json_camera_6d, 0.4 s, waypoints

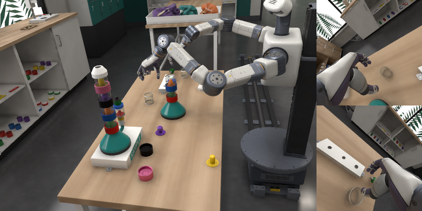R 128 -282 1792, 10 86 49, -98 0 20, 52, tips 15 13 124, 24 80 126, 7 80 126, -10 40 66, -22 39 59. L -43 -154 1470, 10 87 49, 99 -4 -12, 70, tips 15 -5 124, 24 -89 125, 6 -90 125, -10 -40 66, -21 -39 60. Camera 756, -10 -86 -49
{"right": {"position": [0.128, -0.282, 1.792], "rotation": [-0.170, 0.502, -0.848, -0.980, 0.000, 0.197], "gripper": 0.052, "thumb": [0.015, 0.013, 0.124], "index": [0.024, 0.080, 0.126], "middle": [0.007, 0.080, 0.126], "ring": [-0.010, 0.040, 0.066], "little": [-0.022, 0.039, 0.059]}, "left": {"position": [-0.043, -0.154, 1.470], "rotation": [0.084, -0.498, 0.863, 0.992, -0.041, -0.121], "gripper": 0.070, "thumb": [0.015, -0.005, 0.124], "index": [0.024, -0.089, 0.125], "middle": [0.006, -0.090, 0.125], "ring": [-0.010, -0.040, 0.066], "little": [-0.021, -0.039, 0.060]}}

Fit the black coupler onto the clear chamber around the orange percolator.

{"right": {"position": [0.128, -0.282, 1.792], "rotation": [-0.170, 0.502, -0.848, -0.980, 0.000, 0.197], "gripper": 0.052, "thumb": [0.015, 0.014, 0.124], "index": [0.024, 0.081, 0.125], "middle": [0.007, 0.080, 0.126], "ring": [-0.010, 0.040, 0.065], "little": [-0.021, 0.039, 0.060]}, "left": {"position": [-0.048, -0.063, 1.350], "rotation": [-0.222, -0.464, 0.858, 0.970, -0.191, 0.148], "gripper": 0.072, "thumb": [0.015, -0.003, 0.124], "index": [0.024, -0.090, 0.125], "middle": [0.006, -0.090, 0.125], "ring": [-0.010, -0.040, 0.066], "little": [-0.021, -0.039, 0.059]}}
